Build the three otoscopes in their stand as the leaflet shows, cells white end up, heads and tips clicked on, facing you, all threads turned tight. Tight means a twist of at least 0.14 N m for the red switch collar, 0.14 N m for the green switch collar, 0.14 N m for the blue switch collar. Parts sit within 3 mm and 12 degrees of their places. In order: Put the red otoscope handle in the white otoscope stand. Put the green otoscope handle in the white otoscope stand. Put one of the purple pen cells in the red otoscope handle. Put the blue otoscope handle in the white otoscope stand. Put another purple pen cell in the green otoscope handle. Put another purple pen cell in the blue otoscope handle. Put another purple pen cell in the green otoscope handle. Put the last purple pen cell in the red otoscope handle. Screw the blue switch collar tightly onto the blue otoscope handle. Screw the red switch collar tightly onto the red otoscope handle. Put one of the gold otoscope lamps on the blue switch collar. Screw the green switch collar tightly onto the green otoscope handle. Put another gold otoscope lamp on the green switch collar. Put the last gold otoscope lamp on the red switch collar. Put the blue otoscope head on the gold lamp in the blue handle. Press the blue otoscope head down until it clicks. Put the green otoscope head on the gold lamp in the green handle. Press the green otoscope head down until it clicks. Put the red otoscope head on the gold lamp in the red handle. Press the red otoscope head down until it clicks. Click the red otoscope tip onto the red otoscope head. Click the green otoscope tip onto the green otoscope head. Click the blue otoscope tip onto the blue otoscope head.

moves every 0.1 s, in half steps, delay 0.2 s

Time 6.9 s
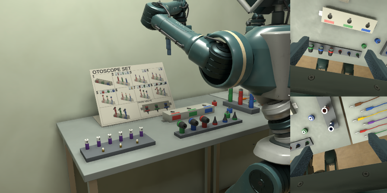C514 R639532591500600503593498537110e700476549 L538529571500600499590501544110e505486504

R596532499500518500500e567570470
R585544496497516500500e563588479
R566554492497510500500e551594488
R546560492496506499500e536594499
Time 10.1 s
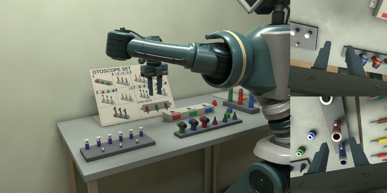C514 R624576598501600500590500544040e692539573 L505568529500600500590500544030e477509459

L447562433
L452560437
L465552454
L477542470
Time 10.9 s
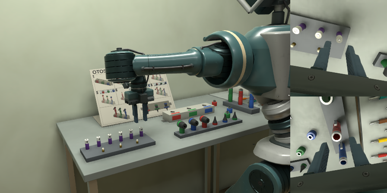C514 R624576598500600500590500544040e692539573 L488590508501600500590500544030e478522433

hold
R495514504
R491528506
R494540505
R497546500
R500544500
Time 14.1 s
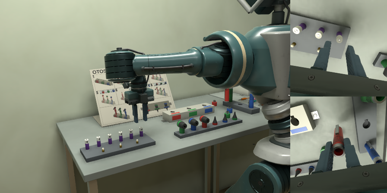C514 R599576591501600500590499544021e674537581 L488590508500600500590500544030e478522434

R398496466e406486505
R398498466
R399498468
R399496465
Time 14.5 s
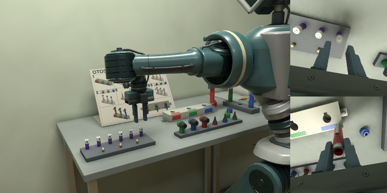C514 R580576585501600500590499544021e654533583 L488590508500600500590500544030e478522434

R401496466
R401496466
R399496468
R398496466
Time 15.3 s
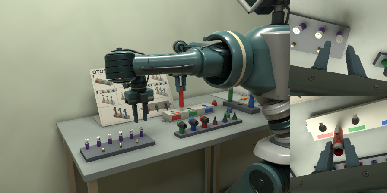C514 R535575570501600500590499544021e611529570 L488590508500600500590500544030e478522434

R475510494
hold
hold
hold
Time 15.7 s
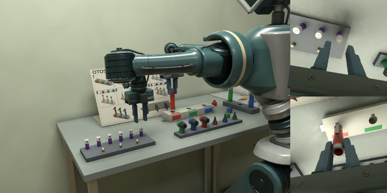C514 R526577567500600500590500544021e601528561 L488590508500600500590500544030e478522434

hold
R499506502
R498512503
R499516502
R500514500
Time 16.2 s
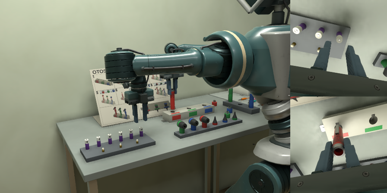C514 R526577567500600500590500544021e601528561 L488590508500600500590500544030e478522434

R500514500
R500514500
R500510500
hold
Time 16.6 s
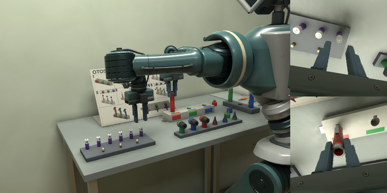C514 R526580568500600500590500544021e600530561 L488590508500600500590500544030e478522433

hold
R500514500
R500528500
R500534500
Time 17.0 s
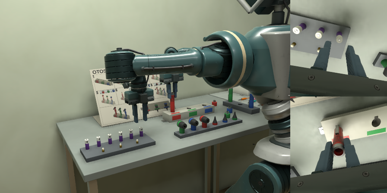C514 R526581568500600500590500544021e601530561 L488590508500600500590500544030e478522433

R500530500
R500520500
R500506500500500500519
hold
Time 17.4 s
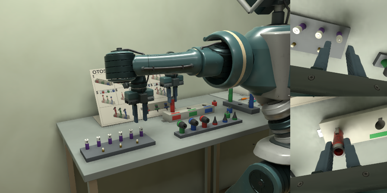C514 R526588568500600500590500544021e601533561 L488590508500600500590500544030e478522434

hold
hold
hold
hold
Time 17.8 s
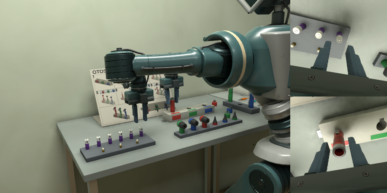C514 R526589568500600500590500544037e601534561 L488590508500600500590500544030e478522434

hold
hold
R500500500
hold
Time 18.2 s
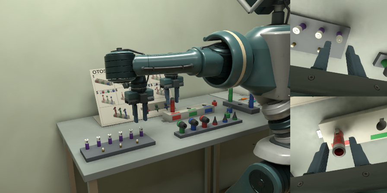C514 R526589568500600500590500544040e601534561 L488590508500600500590500544030e478522434

hold
R500476500
R503452502
R520440510
R542446521
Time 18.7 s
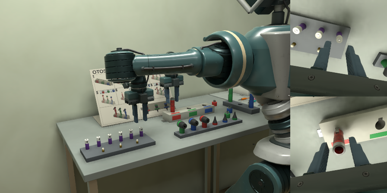C514 R526585568500600500590500544040e601533561 L488590508500600500590500544030e478522434

R567464537e565498553
R586484549
R593498552
R593500552
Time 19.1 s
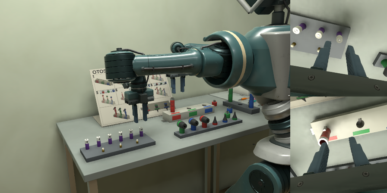C514 R537576573500600500590500544040e609529568 L488590508500600500590500544030e478522433

R593502549
R596500552
R593500552
R593498552
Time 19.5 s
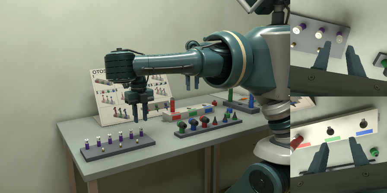C514 R554576583500600500590500544040e628531579 L488590508500600500590500544030e478522433

R592500551
R593500552
R593500552
R595500550
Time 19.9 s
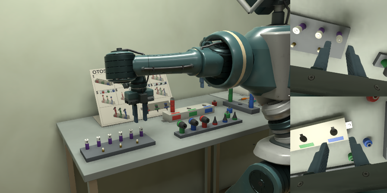C514 R574575594500600500590500544040e647531583 L488590508500600500590500544030e478522433

R595500550
R592500551
R589500551
R584504548
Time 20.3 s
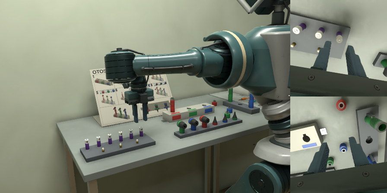C514 R596575606500600500590500545040e665531583 L488590508500600500590500544030e478522433

R567510537
R546514525
R523510512
hold
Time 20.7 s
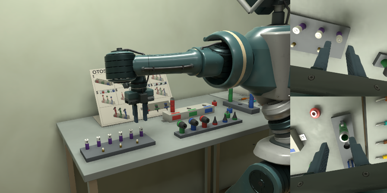C514 R612577615500600500590500544040e678531580 L488590508500600500590500544030e478522433

hold
hold
R499522502
R499544502
R500552500
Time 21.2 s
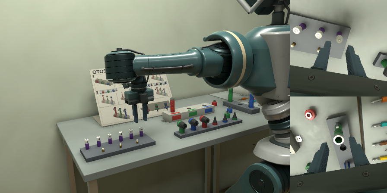C514 R614578615500600500590500544040e679531580 L488590508500600500590500544030e478522433

R500546500499500502500
R500528500
hold
hold
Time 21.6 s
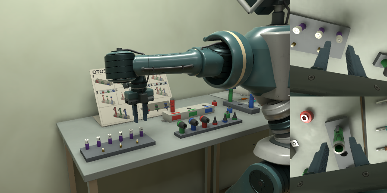C514 R614586616500600500590500544040e680535579 L488590508500600500590500544030e478522433

R500500500500500500476
hold
hold
hold
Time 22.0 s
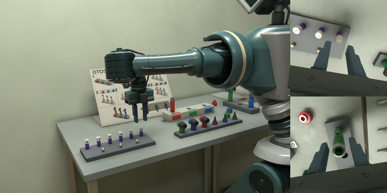C514 R614588616500600500590500544038e680536579 L488590508500600500590500544030e478522433

hold
hold
R500498500500500500493
R500498500500500500504
hold
R500500500
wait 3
R500474500
R494448498
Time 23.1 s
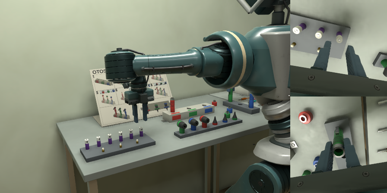C514 R614588616500600500590500544021e680536579 L488590508500600500590500544030e478522433

R468440483
R435454464
R413474450
R405488444
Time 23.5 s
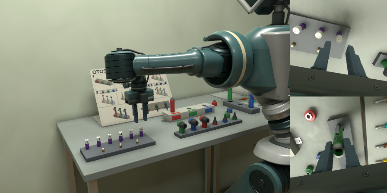C514 R612580614500600500590501544021e678533580 L488590508500600500590500544030e478522433

R400496443
R400496443
R400496443
R399496442
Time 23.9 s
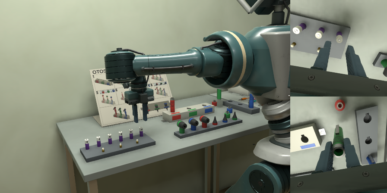C514 R592576603500600500590500544021e663532583 L488590508500600500590500544030e478522434

R399498442
R400498443
R402498444502500501500
R408500446
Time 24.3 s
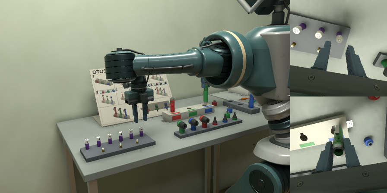C514 R573576593500600499590500544021e644532583 L488590508500600500590500544030e478522434

R427506458
R450512470
R474510485
hold
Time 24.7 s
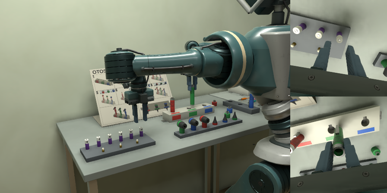C514 R552576581500600500590500544021e626531578 L488590508500600500590500544030e478522434

hold
hold
hold
R500504500
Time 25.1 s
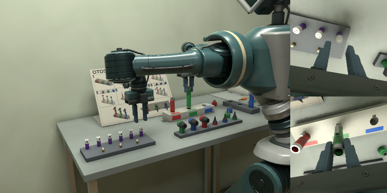C514 R549577579500600500590500544021e623532577 L488590508500600500590500544030e478522434

R500510500
R500512500
R500512500
R500512500
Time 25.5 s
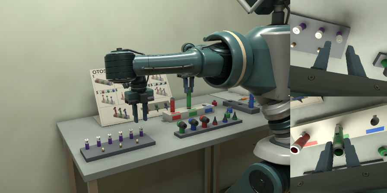C514 R548579579500600500590500544021e623532577 L488590508500600500590500544030e478522433

R500514500
R500510500
hold
hold
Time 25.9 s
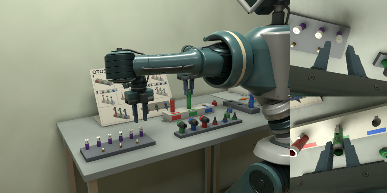C514 R549581579500600500590500544021e623533576 L488590508500600500590500544030e478522433

R500514500
R500528500
R500534500
R500530500
